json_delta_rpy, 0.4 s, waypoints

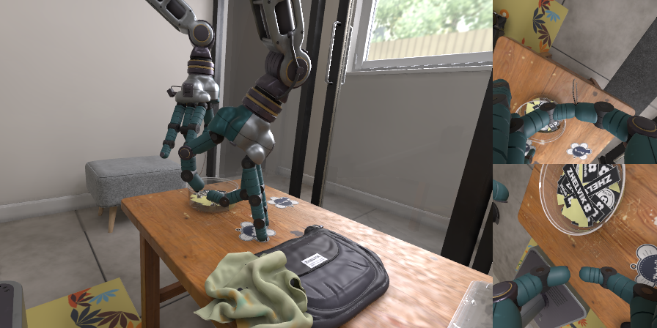R 674 -15 79, -32 37 -87, 57 -66 -49, 14, tips 0 -23 208, 37 165 206, 0 20 210, -37 166 205. L 800 232 145, 0 0 -100, 86 50 0, 0, tips 0 13 206, 37 -133 230, 0 -9 209, -37 -125 232. Camera 364 -522 299, 64 73 -23, 76 -64 8

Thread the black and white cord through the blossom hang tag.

{"right": {"position": {"x": -60.5, "y": 17.7, "z": -1.5}, "rotation": {"roll": 1.4, "pitch": 2.2, "yaw": 5.7}, "thumb": {"thumb_x": 0.0, "thumb_y": -0.5, "thumb_z": -0.6}, "index": {"index_x": 0.0, "index_y": -6.1, "index_z": 3.7}, "middle": {"middle_x": 0.0, "middle_y": 0.6, "middle_z": -0.4}, "ring": {"ring_x": 0.0, "ring_y": -3.9, "ring_z": 2.8}}, "left": {"position": {"x": 0.3, "y": -0.1, "z": -0.3}, "rotation": {"roll": 0.0, "pitch": -0.1, "yaw": 0.0}, "thumb": {"thumb_x": 0.0, "thumb_y": -10.6, "thumb_z": -6.2}, "index": {"index_x": 0.0, "index_y": -8.5, "index_z": -5.8}, "middle": {"middle_x": 0.0, "middle_y": 17.2, "middle_z": -10.1}, "ring": {"ring_x": 0.0, "ring_y": 0.4, "ring_z": 0.2}}}
